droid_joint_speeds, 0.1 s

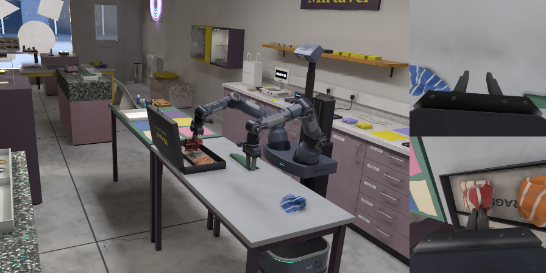R joints 13 59 39 54 -77 93 -158, 633 -308 975, 0 -44 -90, 0 90 -44, 3. L joints 10 40 9 66 -27 74 4, 578 304 992, 0 0 -100, 0 -100 0, 40. Torso joints 518. Base. Camera 1677 1952 1774, -42 -85 -30, -90 43 4

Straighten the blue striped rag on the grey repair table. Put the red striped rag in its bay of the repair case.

[-0.15, 0.13, -0.14, 0.09, -0.14, 0.00, 0.25, 0.99, 0.00, 0.00, 0.00, 0.00, 0.00, 0.00, 0.00, 0.64, 0.000, 0.000, 0.000, 0.00]
